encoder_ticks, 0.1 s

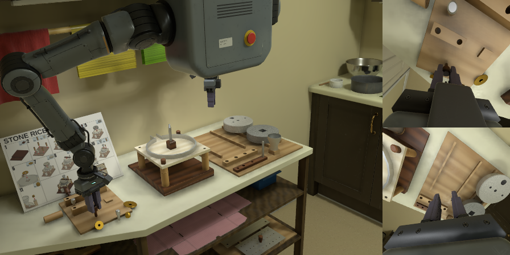R joints 92 51 -122 116 -61 -11 -71, 385 -267 242, 0 1 -100, 67 -75 -1, 28. L joints 55 71 -122 104 -27 -24 128, 220 411 54, 0 0 -100, 27 -96 0, 18. Torso joints 788. Base. Camera -893 720 776, 77 -52 -37, -58 -81 -6
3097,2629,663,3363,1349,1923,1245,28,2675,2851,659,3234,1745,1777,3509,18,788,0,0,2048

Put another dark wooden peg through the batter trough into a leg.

3097,2629,663,3363,1349,1922,1245,28,2704,2900,676,3293,1697,1763,3511,1,789,0,0,2048
